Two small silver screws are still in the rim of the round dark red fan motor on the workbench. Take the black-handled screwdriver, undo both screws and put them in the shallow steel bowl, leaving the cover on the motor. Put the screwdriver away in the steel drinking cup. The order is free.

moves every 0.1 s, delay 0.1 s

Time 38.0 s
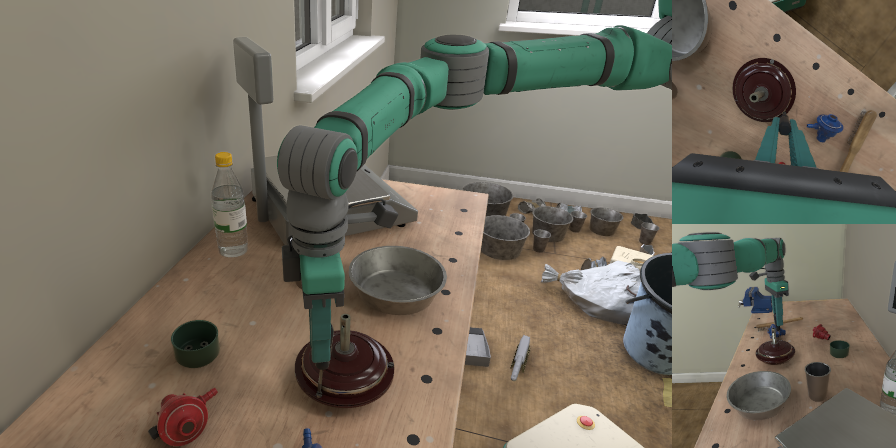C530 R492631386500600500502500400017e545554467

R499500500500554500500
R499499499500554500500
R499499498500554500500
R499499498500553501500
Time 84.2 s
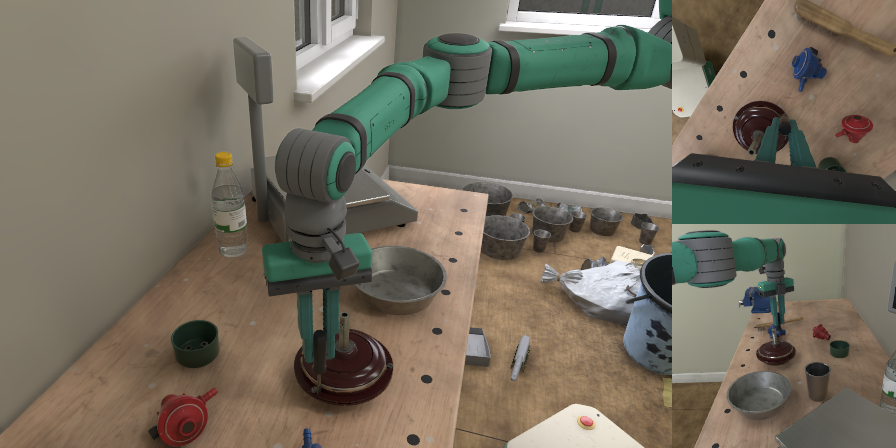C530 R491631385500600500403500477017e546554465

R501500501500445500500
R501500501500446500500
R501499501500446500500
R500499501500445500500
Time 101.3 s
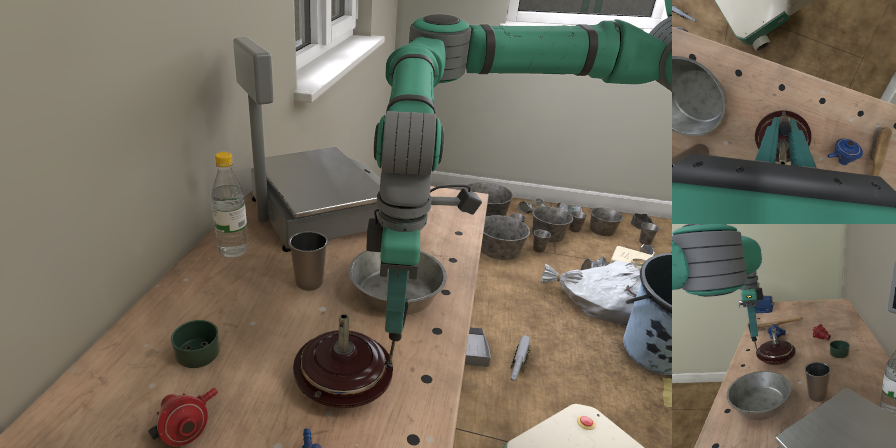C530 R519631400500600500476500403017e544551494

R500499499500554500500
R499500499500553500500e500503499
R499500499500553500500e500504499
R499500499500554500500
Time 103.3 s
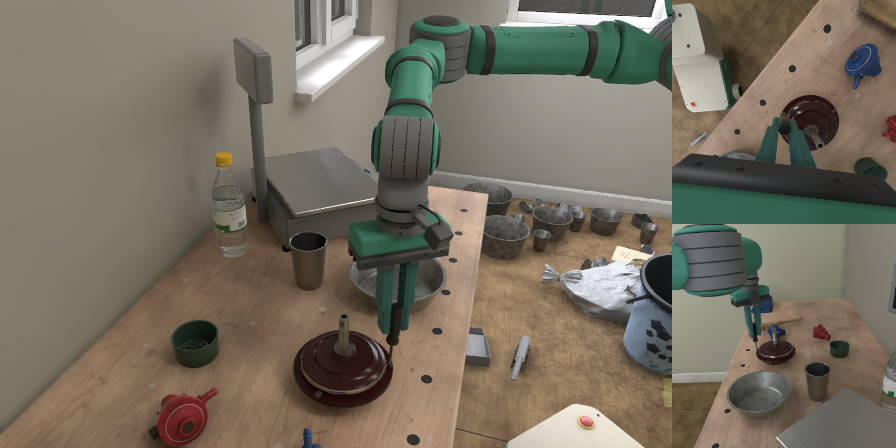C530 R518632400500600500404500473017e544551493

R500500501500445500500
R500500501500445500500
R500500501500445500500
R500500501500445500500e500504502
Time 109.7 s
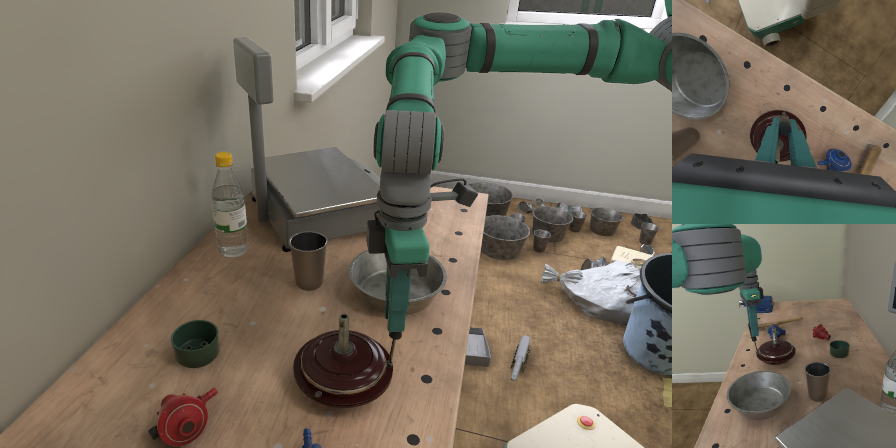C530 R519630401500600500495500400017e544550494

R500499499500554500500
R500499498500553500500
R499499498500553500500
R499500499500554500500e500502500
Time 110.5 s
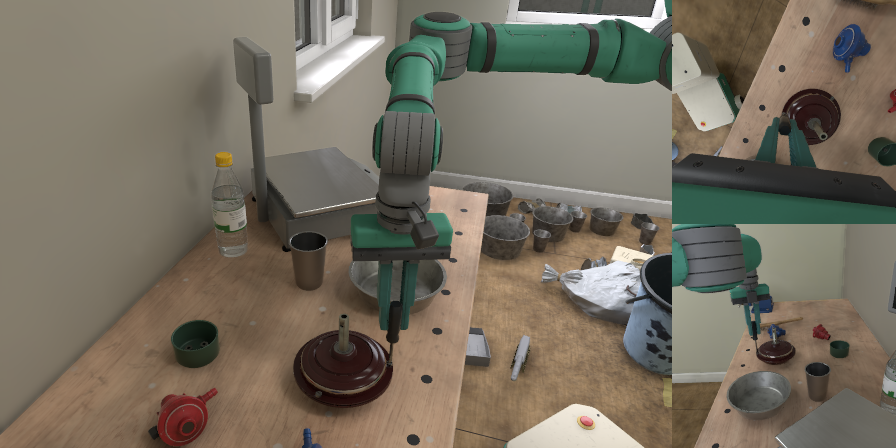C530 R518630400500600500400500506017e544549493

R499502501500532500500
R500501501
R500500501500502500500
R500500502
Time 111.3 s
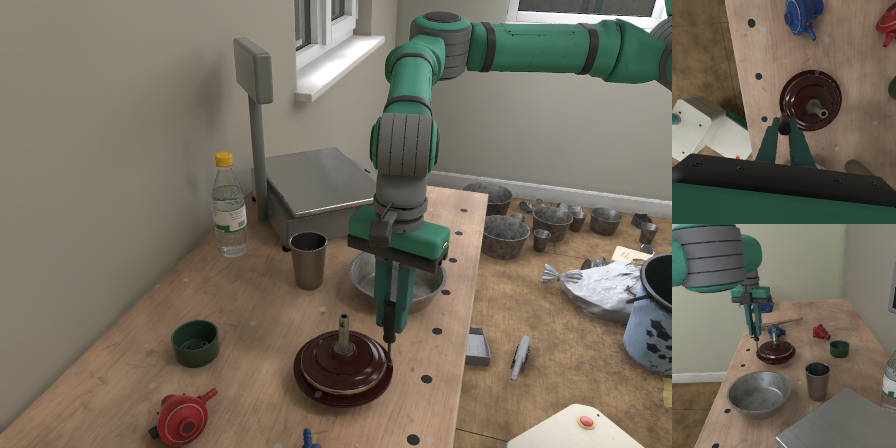C530 R518631401500600500414500550017e544549494

R501501499500447500500
R501501499500446500500
R501500500500445500500
R501500500500445500500
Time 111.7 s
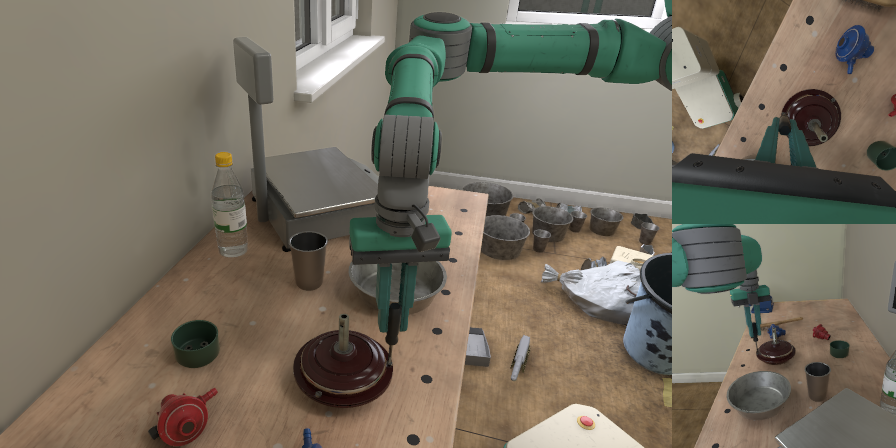C530 R518632400500600500400500492017e544550493

R501500500500445499500
R501500501500445499500
R501500501499445500500
R501500501499445500500
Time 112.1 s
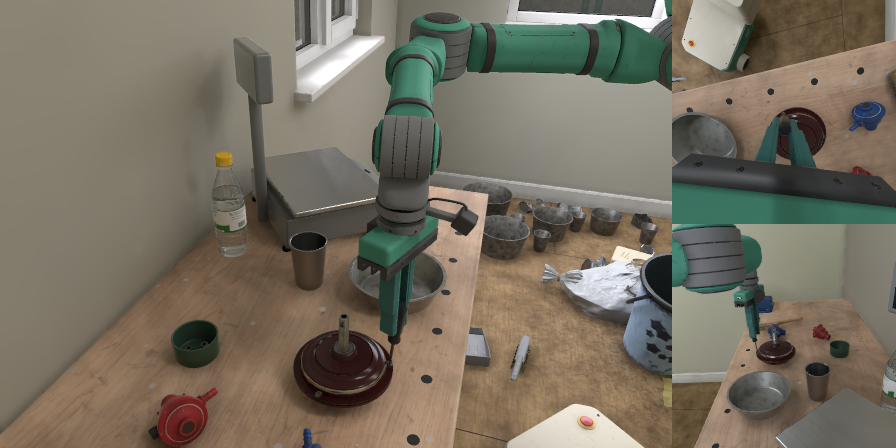C530 R519632400500600501445501417017e544550493

R500500501500445500500
R500500501500445500500
R499500501500445500500
R499500501500445500500
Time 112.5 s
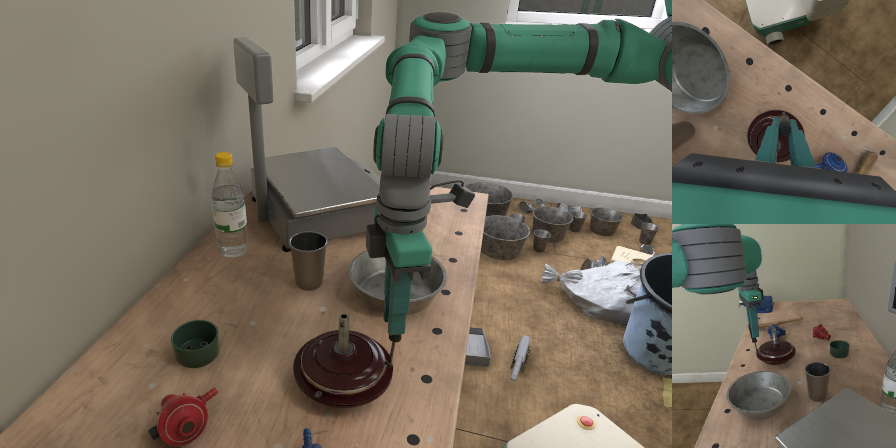C530 R519632401500600500523500403017e544550494

R499500501500445500500
R499500501499449500500
R499497500500471501500
R500495500500498501500
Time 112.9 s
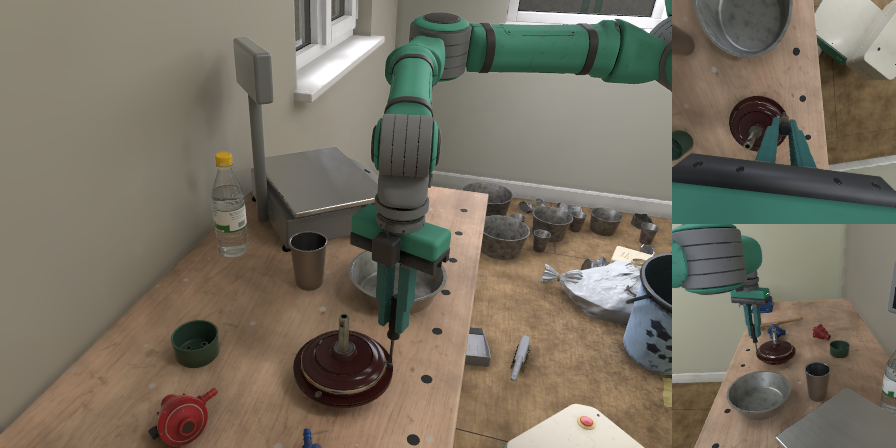C530 R519632401501600500585500447017e544550494

R501496500500525500500e500501501
R500498500499544500500e500503502
R500500499500553500500
R501499500500554500500
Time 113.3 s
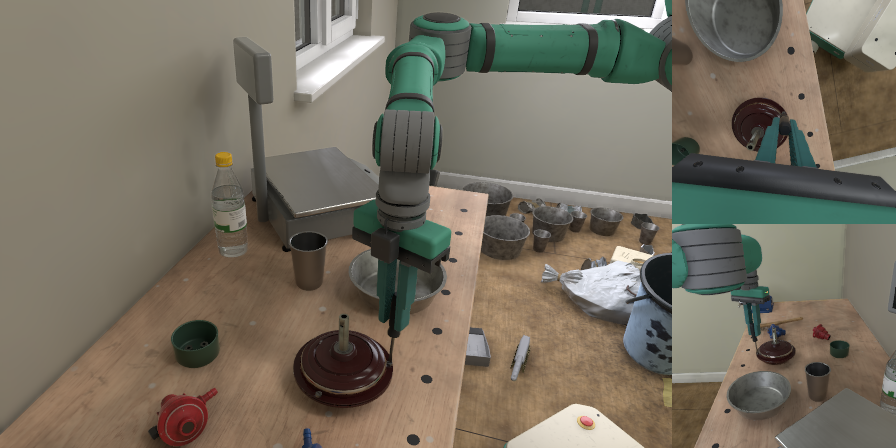C530 R519630401500600500568500427017e544550494

R501500500500554500500
R501500499500553500500
R500500498500553500500
R500499499500554500500
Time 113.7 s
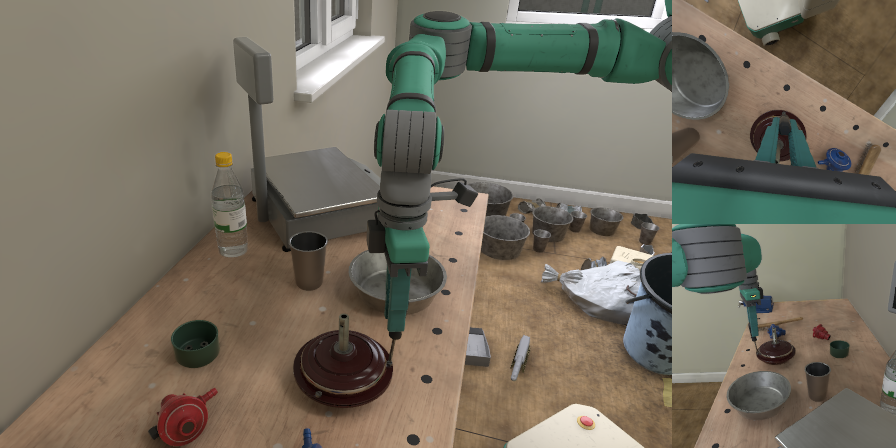C530 R519630401500600500495500400017e544549494

R500499499500554500500
R500500499500554500500
R500500498500554500500
R499499498500554500500
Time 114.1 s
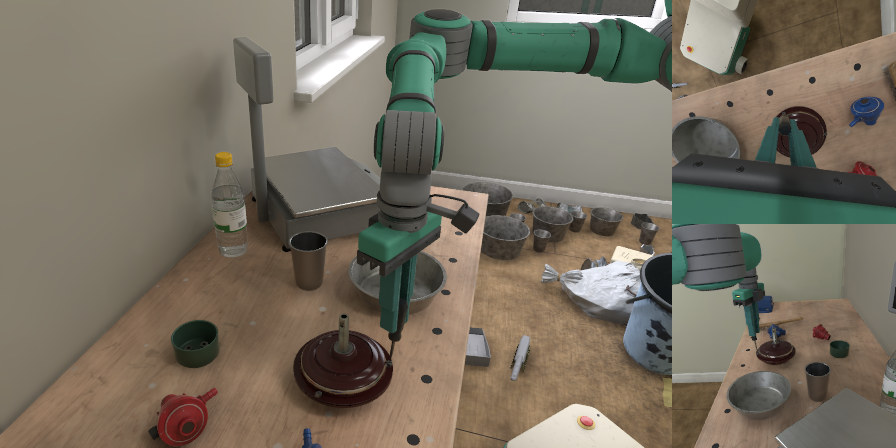C530 R519630400500600500425500433017e544548493

R499499499500554500500e500502499
R498500500500554500500
R498501500500553500500
R499501500500550500500
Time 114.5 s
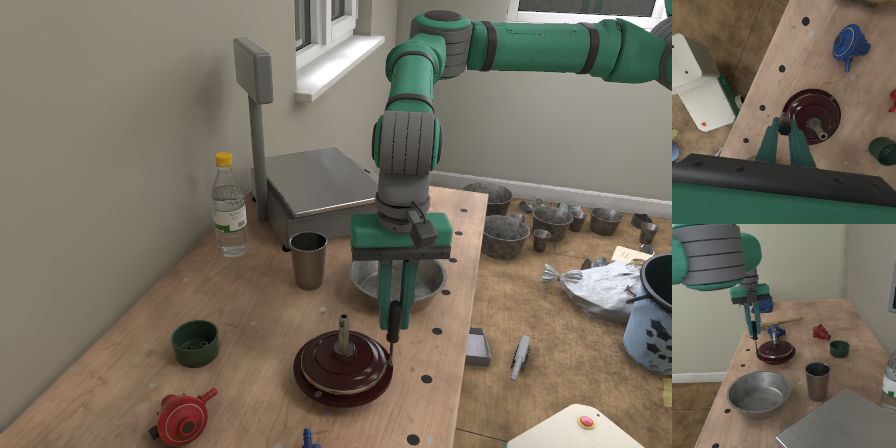C530 R518630400500600500400500507017e544549493

R499502500500532501500
R499501501
R500500502500502500500
hold
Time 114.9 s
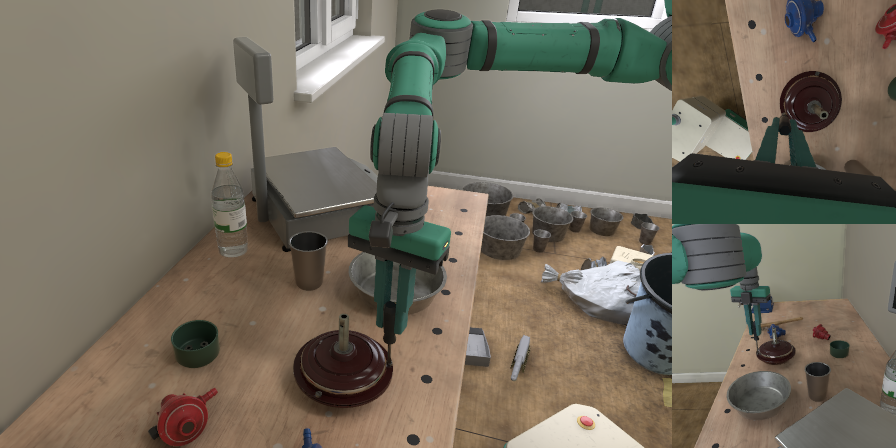C530 R518631400500600500414500552017e544548493

R501500502
R501501502500496500500
R500501500500477500500
R500502499500457500500
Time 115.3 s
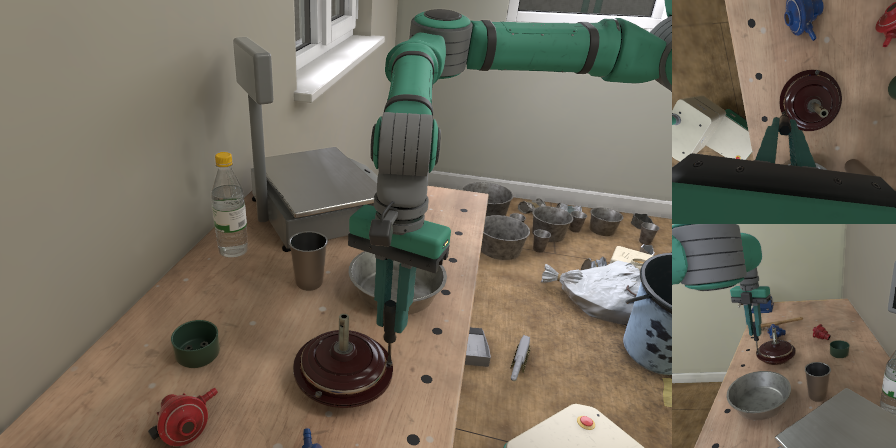C530 R518631401500600500414500551017e544549494

R501501499501448500500
R501501499500446500500
R501500500500445500500
R501500500500445499500
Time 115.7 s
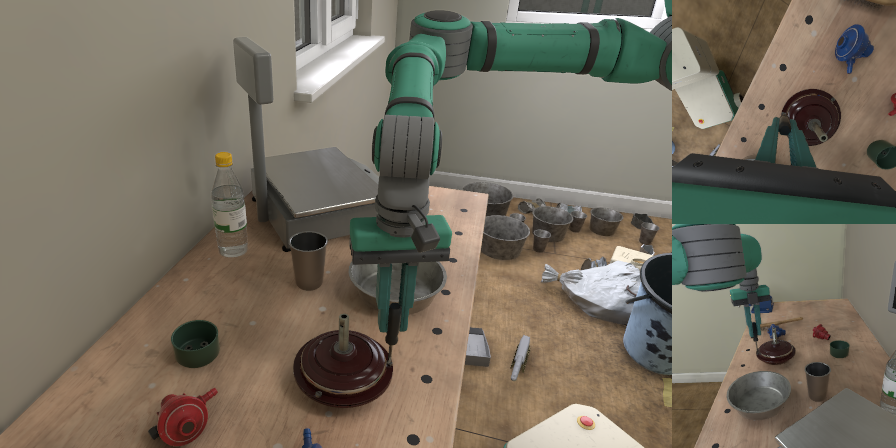C530 R518632400500600501401500483017e544549493

R501500501500446499500
R501500501500446500500
R501500501499445500500
R500501501500445500500
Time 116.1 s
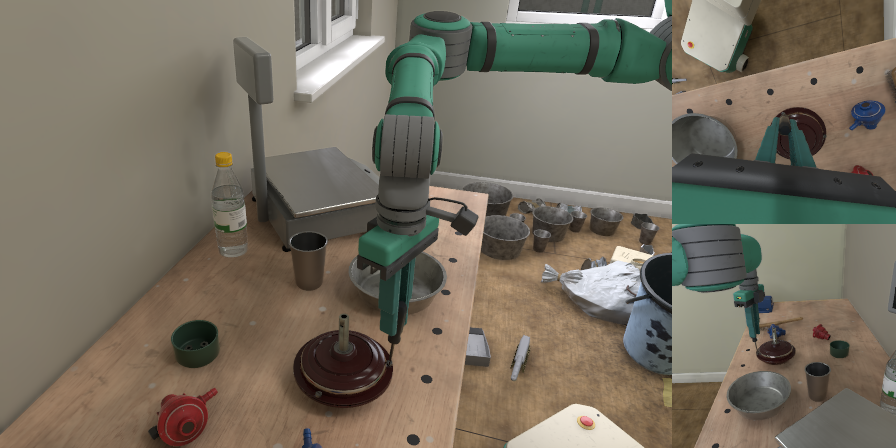C530 R519632400500600500444500417017e544549493

R500501501500445500500
R500501501500445500500
R499501501500445500500
R499501501500445500500
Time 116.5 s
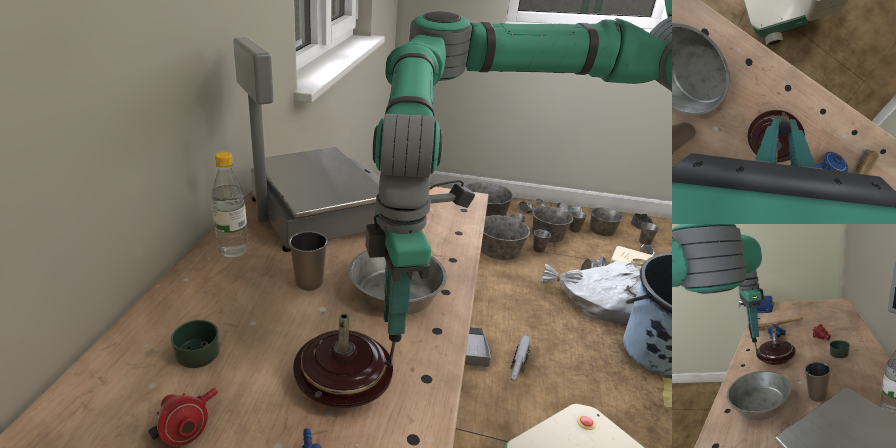C530 R519632401500600500521500402017e544550494

R499501501500446500500
R499501501499449501500
R499501501499467501500
hold
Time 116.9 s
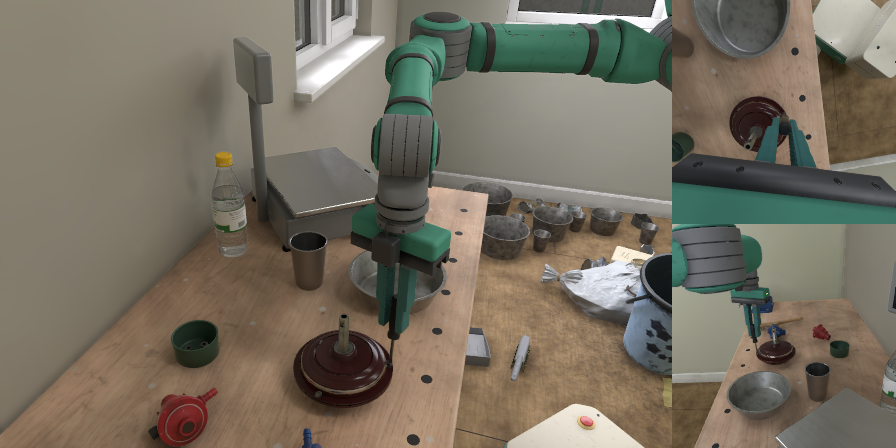C530 R519632401501600500584500446017e544550494

hold
hold
R499498500500503500500
R499495500500509500500
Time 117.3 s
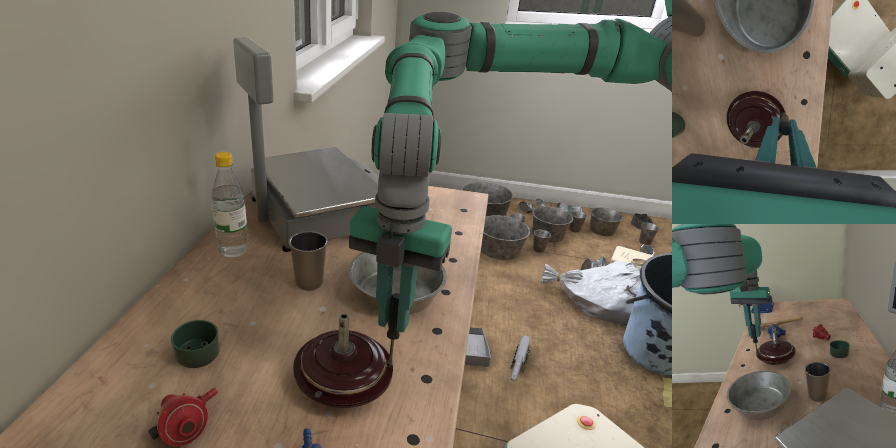C530 R519631401500600500590500455017e544550494

R500495500500527501500
R501498500500544501500e500501501
R501499499500552500500
R501500499500553499500
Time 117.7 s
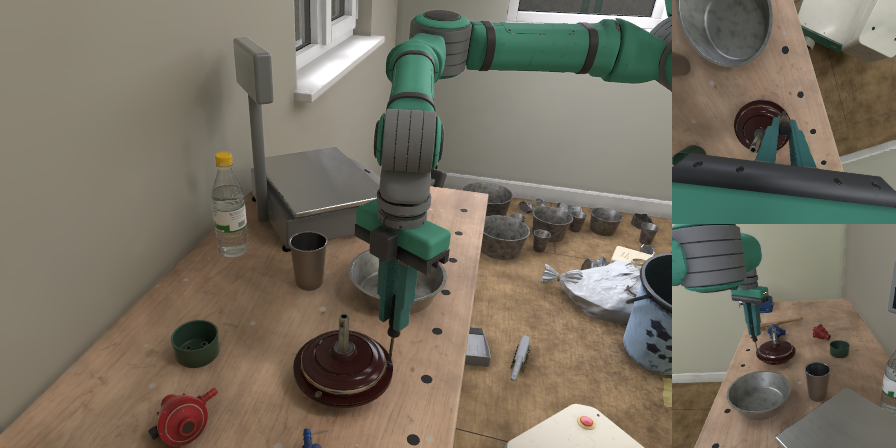C530 R519630401500600500560500420017e544549494

R501499499500554500500
R501500500500554500500
R500499499500554500500
R500500499500554500500
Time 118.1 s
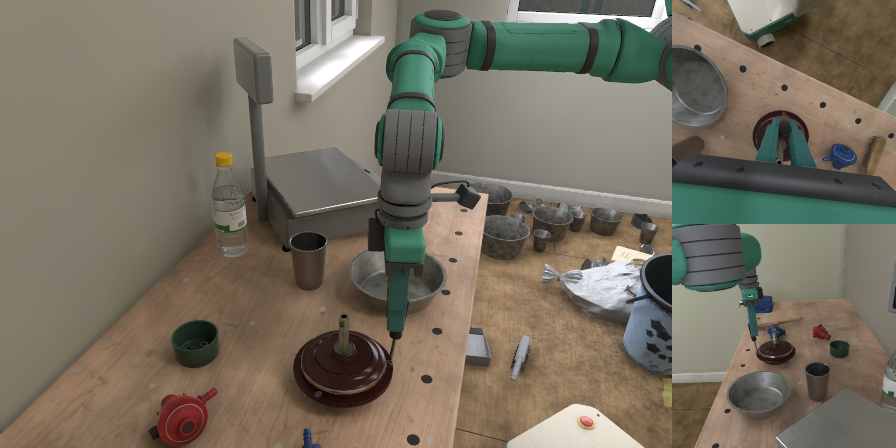C530 R519630401500600500485500401017e544549494

R500500498500554500500
R500500498500553500500
R499499498500553500500
R499499499500554500500
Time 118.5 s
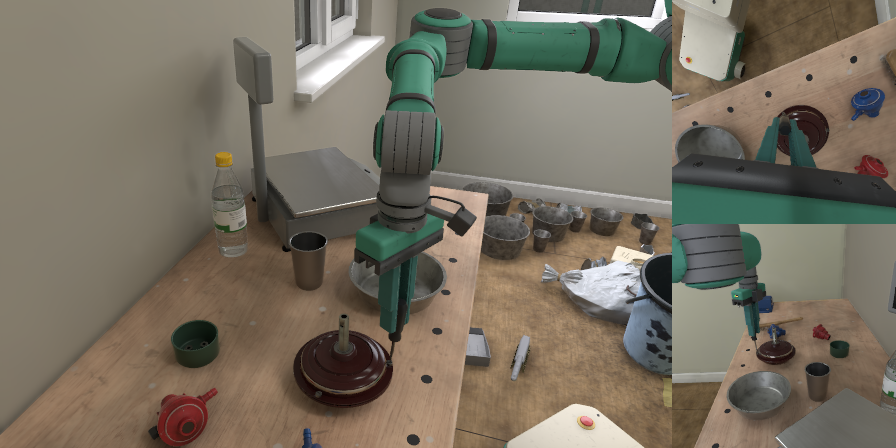C530 R519630400500600500419500441017e544548493

R499499500500554500500e500502500
R498500500500554500500
R498501500500554500500
R499502500500550500500
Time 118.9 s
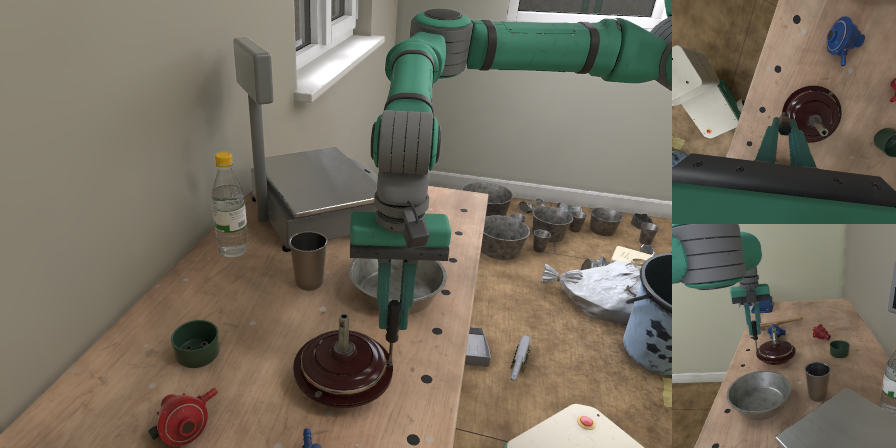C530 R518630400500600500401500516017e544548493

R499501500500532501500
R499501501
hold
R500500502
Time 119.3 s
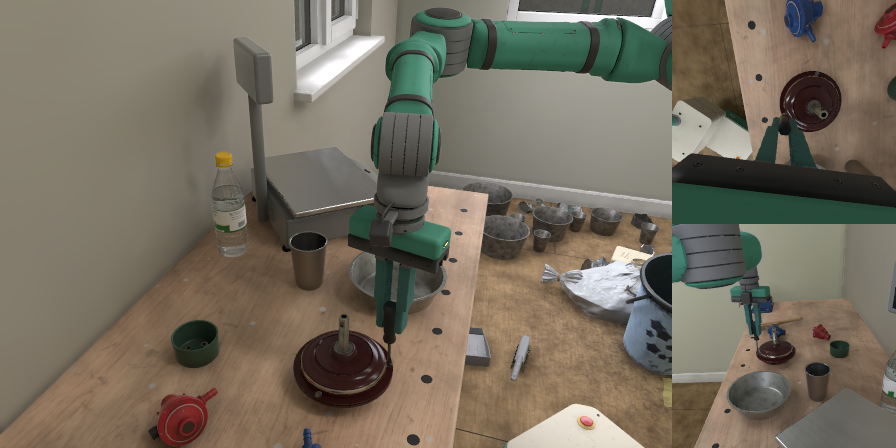C530 R518631400500600500415500552017e544548493

R501500503
R501501503500497500500
R501502500500478499500
R501502498501457499500
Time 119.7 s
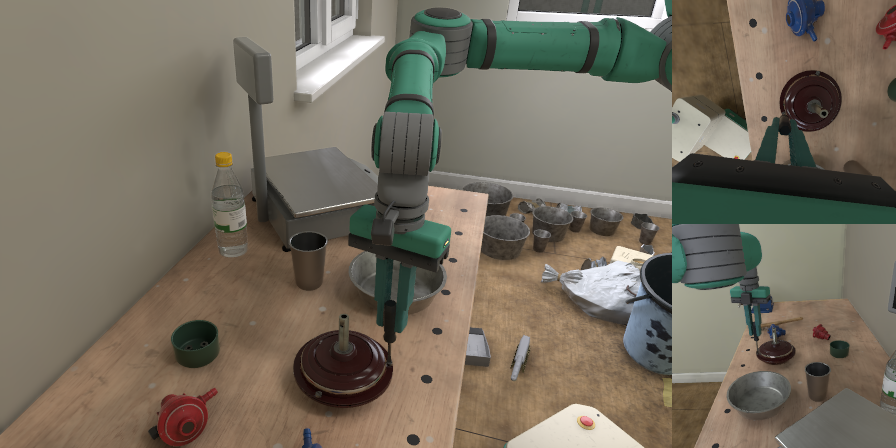C530 R518631401500600499412500547017e544548494

R501501498501447500500
R501500499500445500500
R501500500499445499500
R501500500499445500500
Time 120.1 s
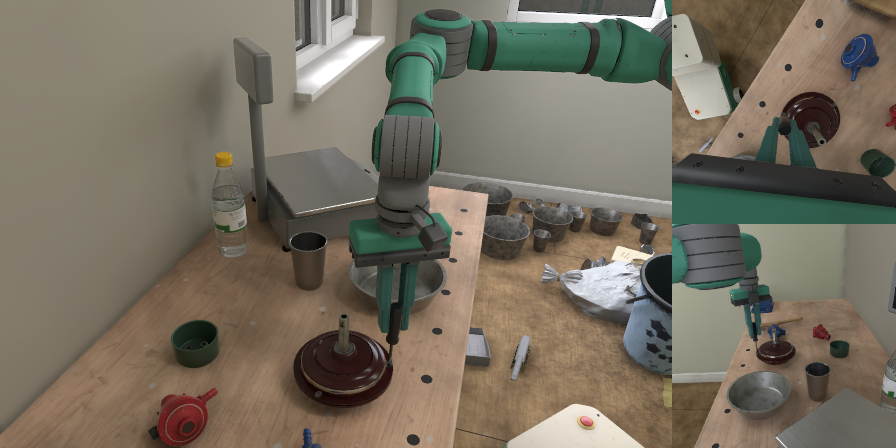C530 R519631400500600501404500472017e544548492

R501500500499445500500
R501500500499445500500
R501500501500445499500
R500500501500445500500
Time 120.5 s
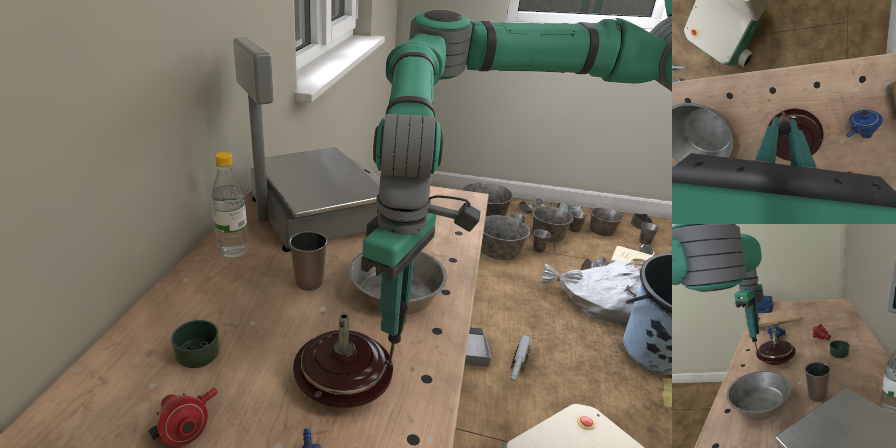C530 R519631401500600500454500411017e544549493

R500500501500445500500
R500500501500445500500
R499500501500445500500
R499500501500445500500
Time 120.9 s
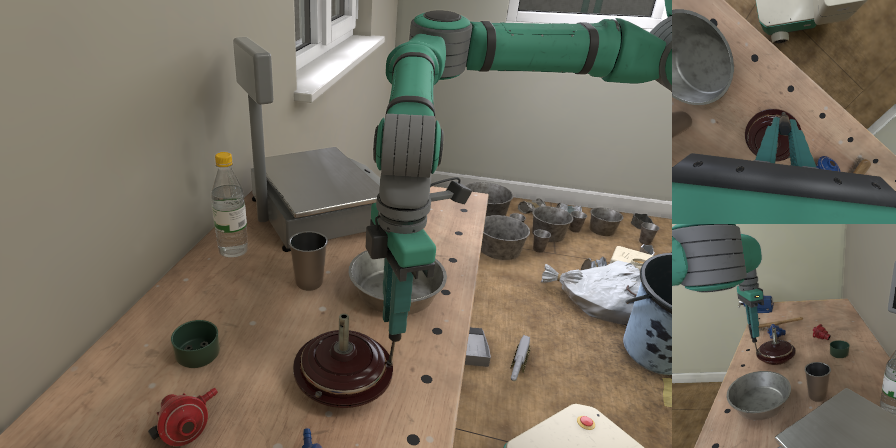C530 R519631401500600500532500405017e544549494

R499500501499445500500
R499500501499449500500
R499497500500471500500
R500495500500498501500
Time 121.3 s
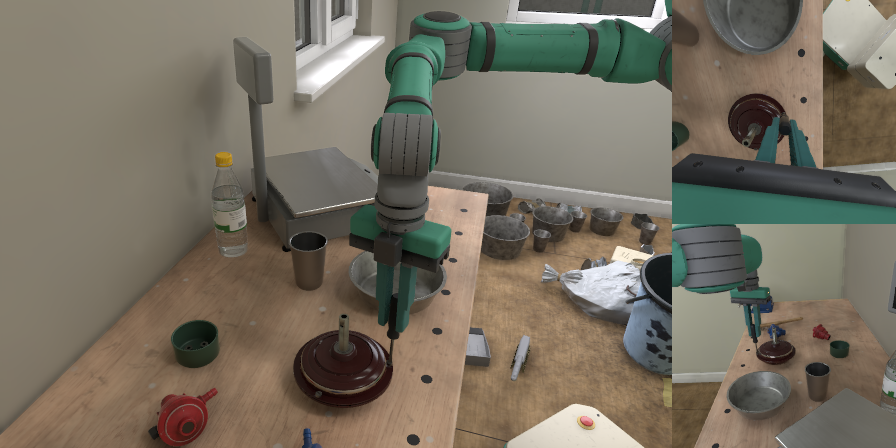C530 R519631401501600500588499452017e544549494

R501495500500526501500
R501498500500545500500
R501500499500552499500e500503500
R500500499500553500500
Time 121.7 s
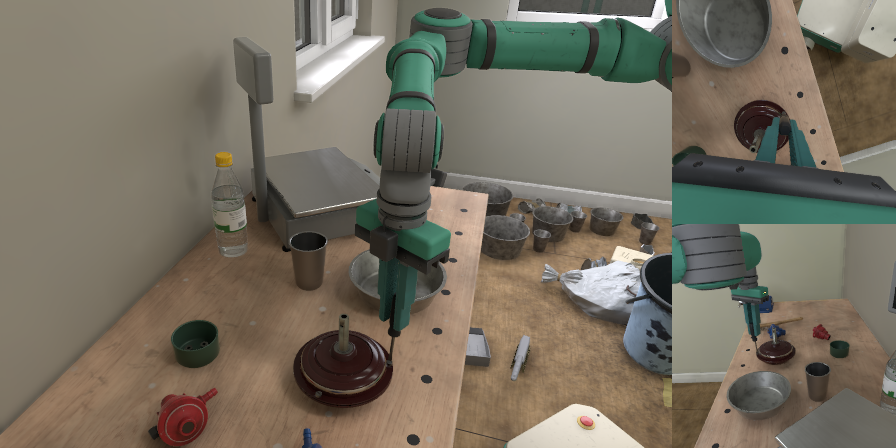C530 R519630401500600500560500420017e544548494

R500500500500554500500
R501499499500554500500
R501500499500553500500
R500500498500553500500
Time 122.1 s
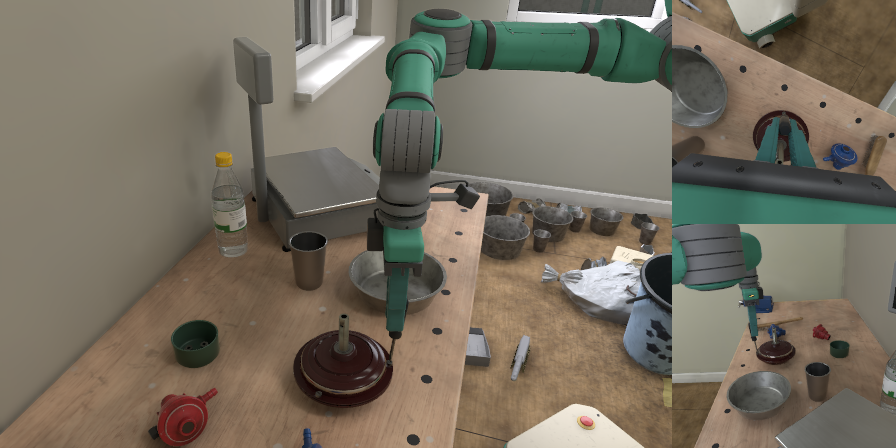C530 R519630401500600500485500401017e544548494

R499499499500554500500
R500499499500554500500
R500500499500554500500
R499500499500554500500
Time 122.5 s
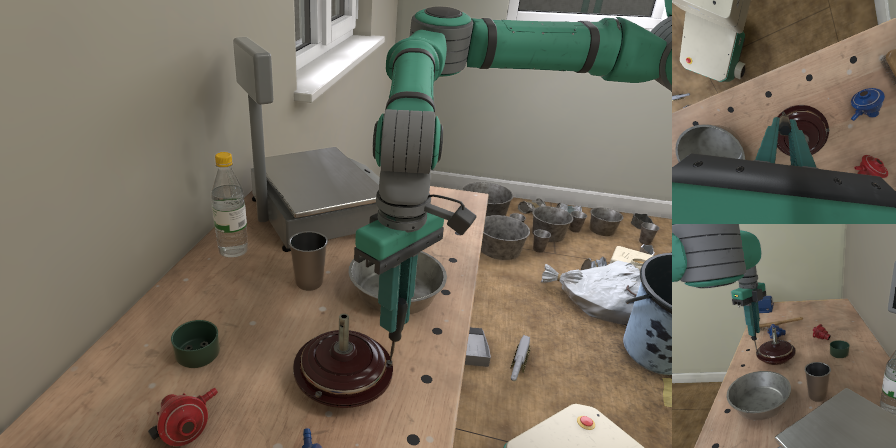C530 R519630400500600500419500441017e544547493

R498499499500554500500
R498499499500554500500e500501498
R498501500501553500500e500502499
R498502501501550500500
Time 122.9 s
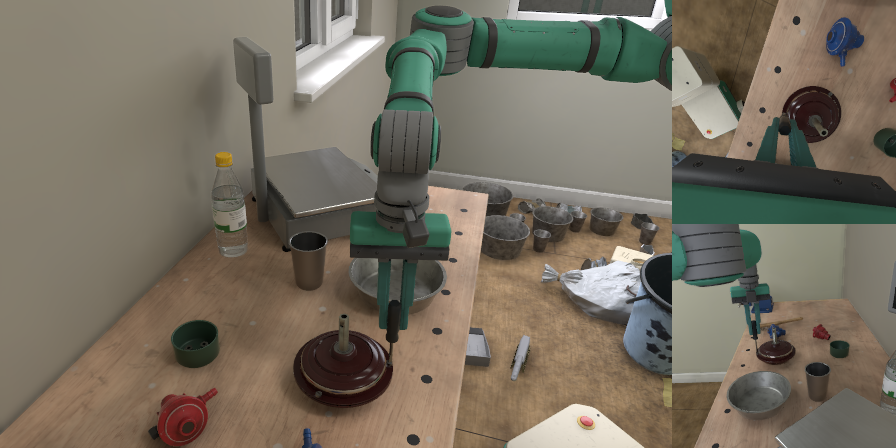C530 R518630400501600500401501516017e544547493

R499502501500532501500
R500501501500512501500
hold
R500500502
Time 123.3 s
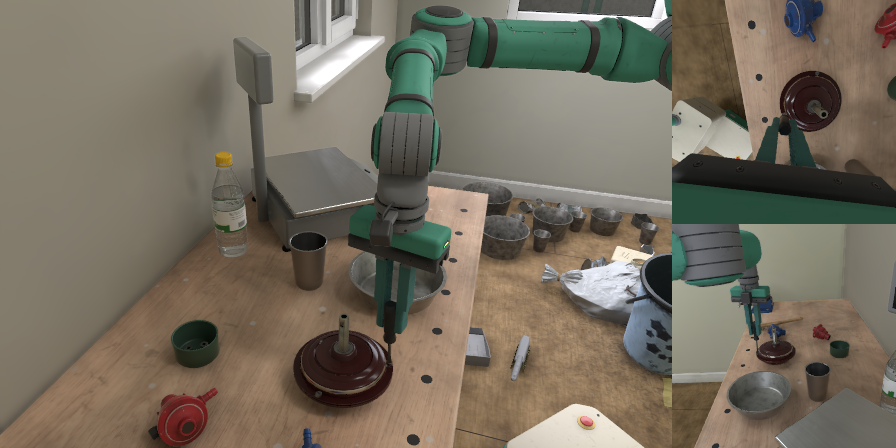C530 R518631400500600500415500552017e544547493

R500500503
R500501503500496500500
R501501500500478500500
R501502498500458500500
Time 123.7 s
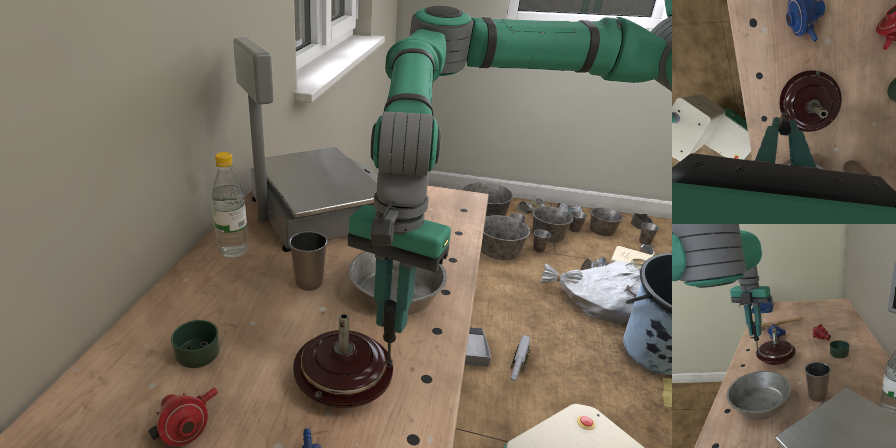C530 R518631401500600500413500550017e544547494

R501501498501447500500
R501501499500445499500
R501500500499445499500
R501500500499446499500
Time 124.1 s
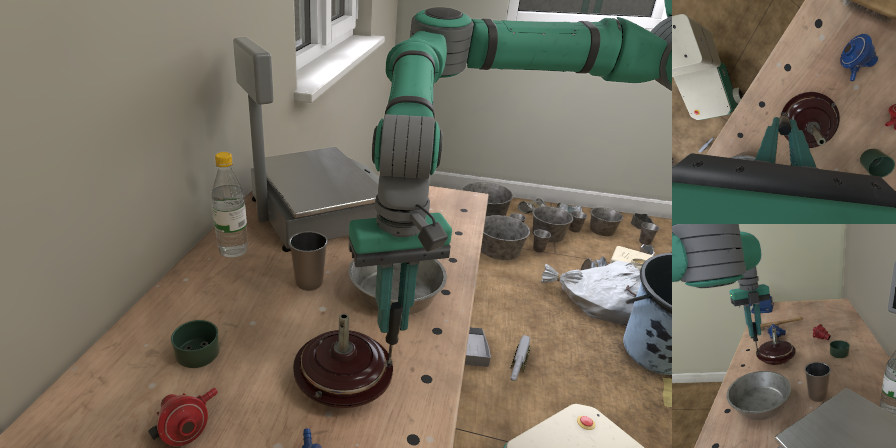C530 R518631400500600501404500473017e544548492

R502500500500446500500
R501500501500445500500
R501500501499445500500
R500501501500445499500
